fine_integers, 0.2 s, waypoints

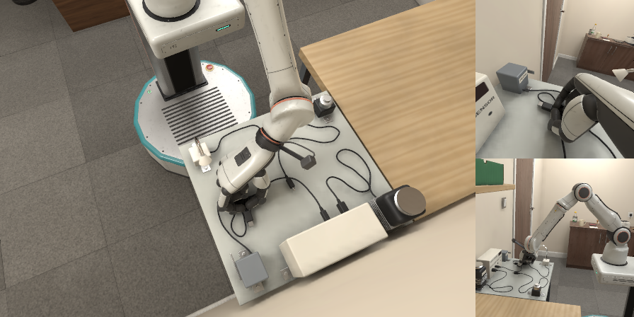R 688 -70 798, 41 -6 -91, -15 -99 0, 0, tips 25 59 152, 26 82 154, 9 62 97, -14 57 87, -30 57 78. Base. Camera 828 -164 1537, -34 17 -92, 45 89 0
68804,-6958,79772,30272,-2254,6629,0,2496,5925,15220,2603,8185,15399,916,6163,9710,-1378,5701,8681,-2976,5674,7791,0,0,0

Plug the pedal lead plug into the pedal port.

68803,-6906,79745,30287,-2264,6632,38,2511,5825,15267,2613,8276,15465,912,6231,9485,-1428,5859,8486,-2985,5764,7652,4,5,1
